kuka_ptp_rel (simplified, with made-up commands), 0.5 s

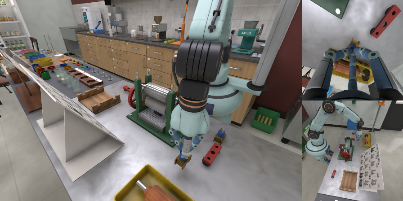R joints -17 27 91 -4 53 -71, 490 156 94, -1 0 -100, -1 100 0, 7, tips 0 -11 146, 10 6 147, -10 6 146. Torso joints 208. Base. Camera 751 278 424, -61 -59 -52, -69 72 -1

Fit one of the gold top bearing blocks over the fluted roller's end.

PTP_REL {A1 -0.03, A2 -0.63, A3 -0.22, A4 0.03, A5 0.83, A6 -0.04}
GRIP(0.0)
SET_thumb({thumb_x 0.0, thumb_y 4.0, thumb_z -2.0})
SET_index({index_x -4.1, index_y -2.8, index_z -3.6})
SET_middle({middle_x 4.1, middle_y -2.1, middle_z -2.5})
